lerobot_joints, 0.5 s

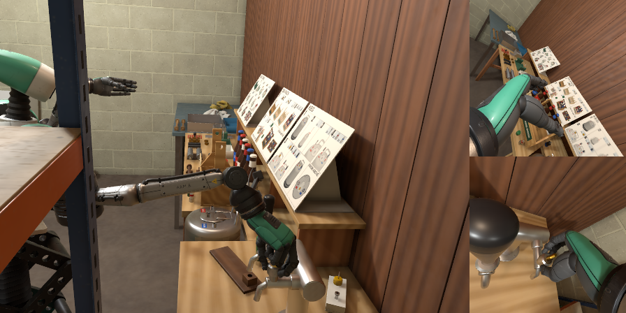R joints 79 96 -62 66 67 -69 36, 382 -785 1011, 0 0 -100, 45 -89 0, 22, tips 13 27 124, 25 64 125, 6 64 125, -10 42 56, -22 42 51. L joints 62 49 -17 144 32 -87 134, 475 147 1277, 72 -69 -8, -69 -72 2, 96, tips 15 12 123, 21 -106 124, 4 -106 125, -13 -107 122, -28 -104 102. Torso joints 223. Base. Camera -160 -1253 1494, 62 72 -31, 77 -64 6
{"right_j1.pos": 79.5, "right_j2.pos": 95.8, "right_j3.pos": -61.6, "right_j4.pos": 66.3, "right_j5.pos": 66.7, "right_j6.pos": -68.8, "right_j7.pos": 36.5, "right_grip.pos": 23, "right_thumb_x.pos": 13.5, "right_thumb_y.pos": 27.0, "right_thumb_z.pos": 124.0, "right_index_x.pos": 24.6, "right_index_y.pos": 63.6, "right_index_z.pos": 124.9, "right_middle_x.pos": 5.8, "right_middle_y.pos": 63.9, "right_middle_z.pos": 125.1, "right_ring_x.pos": -10.0, "right_ring_y.pos": 42.1, "right_ring_z.pos": 56.3, "right_little_x.pos": -21.7, "right_little_y.pos": 41.5, "right_little_z.pos": 50.9, "left_j1.pos": 62.4, "left_j2.pos": 49.2, "left_j3.pos": -17.4, "left_j4.pos": 143.7, "left_j5.pos": 31.9, "left_j6.pos": -87.0, "left_j7.pos": 134.3, "left_grip.pos": 100, "left_thumb_x.pos": 15.0, "left_thumb_y.pos": 12.0, "left_thumb_z.pos": 123.1, "left_index_x.pos": 21.1, "left_index_y.pos": -105.7, "left_index_z.pos": 124.2, "left_middle_x.pos": 4.0, "left_middle_y.pos": -106.2, "left_middle_z.pos": 125.3, "left_ring_x.pos": -12.6, "left_ring_y.pos": -106.9, "left_ring_z.pos": 121.5, "left_little_x.pos": -28.1, "left_little_y.pos": -104.4, "left_little_z.pos": 102.2, "t1.pos": 223.3, "forward.pos": 0.0, "left.pos": 0.0, "turn_left.pos": 0.0}

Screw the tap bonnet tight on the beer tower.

{"right_j1.pos": 80.2, "right_j2.pos": 86.4, "right_j3.pos": -57.1, "right_j4.pos": 61.6, "right_j5.pos": 48.2, "right_j6.pos": -86.6, "right_j7.pos": 63.9, "right_grip.pos": 7, "right_thumb_x.pos": 17.4, "right_thumb_y.pos": 49.0, "right_thumb_z.pos": 117.0, "right_index_x.pos": 22.7, "right_index_y.pos": 54.1, "right_index_z.pos": 122.0, "right_middle_x.pos": 6.2, "right_middle_y.pos": 53.2, "right_middle_z.pos": 121.1, "right_ring_x.pos": -10.0, "right_ring_y.pos": 43.1, "right_ring_z.pos": 55.3, "right_little_x.pos": -20.9, "right_little_y.pos": 40.8, "right_little_z.pos": 51.5, "left_j1.pos": 62.3, "left_j2.pos": 49.3, "left_j3.pos": -17.3, "left_j4.pos": 143.7, "left_j5.pos": 32.0, "left_j6.pos": -86.9, "left_j7.pos": 134.3, "left_grip.pos": 100, "left_thumb_x.pos": 15.0, "left_thumb_y.pos": 12.0, "left_thumb_z.pos": 123.1, "left_index_x.pos": 21.1, "left_index_y.pos": -105.6, "left_index_z.pos": 124.2, "left_middle_x.pos": 4.0, "left_middle_y.pos": -106.2, "left_middle_z.pos": 125.3, "left_ring_x.pos": -12.6, "left_ring_y.pos": -106.9, "left_ring_z.pos": 121.5, "left_little_x.pos": -28.1, "left_little_y.pos": -104.4, "left_little_z.pos": 102.2, "t1.pos": 223.4, "forward.pos": 0.0, "left.pos": 0.0, "turn_left.pos": 0.0}
